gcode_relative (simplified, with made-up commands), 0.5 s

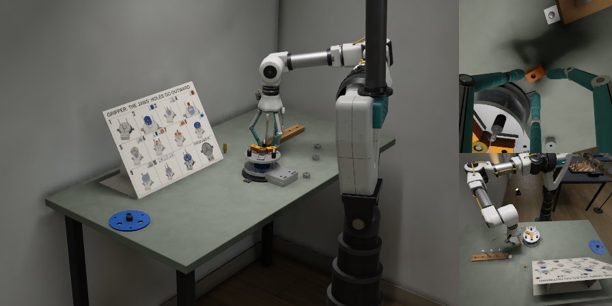R 410 -507 52, 0 0 -100, -95 -32 0, 38, tips 0 -25 200, 22 13 200, -22 13 200. Base. Camera -204 1749 1043, 29 -87 -40, -95 -32 1

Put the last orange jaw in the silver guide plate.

G91 G1 X0.6 Y0.9 Z-0.2
